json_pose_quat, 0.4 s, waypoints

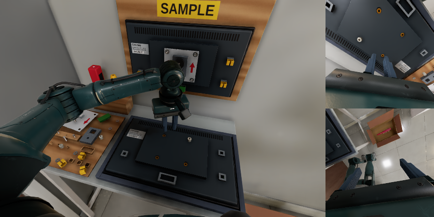R 305 -325 317, 0 0 -100, 0 -100 0, 110. L 458 165 116, 0 -1 -100, -59 81 -1, 22. Base. Head 24 41. Camera 106 34 531, 69 31 -66, 41 -91 0
{"right": {"position": [0.305, -0.325, 0.317], "rotation": [0.002, 1.000, 0.000, -0.002], "gripper": 0.110}, "left": {"position": [0.458, 0.165, 0.116], "rotation": [0.002, 0.308, -0.951, 0.003], "gripper": 0.022}, "base": [0.000, 0.000, 0.000], "head": [0.419, 0.720]}

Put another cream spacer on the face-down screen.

{"left": {"position": [0.416, 0.298, 0.112], "rotation": [0.002, 0.517, -0.856, -0.001]}}
